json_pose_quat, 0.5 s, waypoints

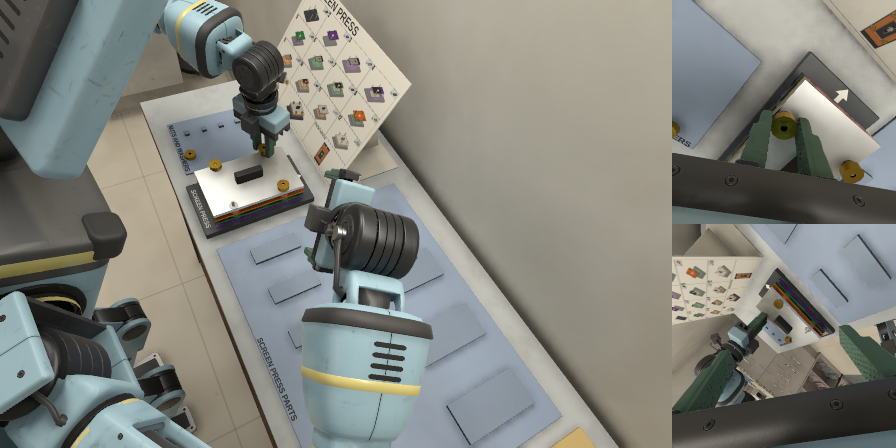R 459 -225 1101, 20 66 -73, -60 -50 -62, 110. L 527 80 925, 1 0 -100, 33 -94 1, 25. Base. Camera 219 -501 1631, 39 39 -83, 81 -58 10
{"right": {"position": [0.459, -0.225, 1.101], "rotation": [0.368, -0.867, 0.335, 0.028], "gripper": 0.110}, "left": {"position": [0.527, 0.080, 0.925], "rotation": [0.003, 0.986, 0.166, 0.003], "gripper": 0.025}, "base": [0.000, 0.000, 0.000]}

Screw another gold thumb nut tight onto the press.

{"left": {"position": [0.527, 0.080, 0.922], "rotation": [0.003, 0.997, 0.071, 0.002], "gripper": 0.020}}
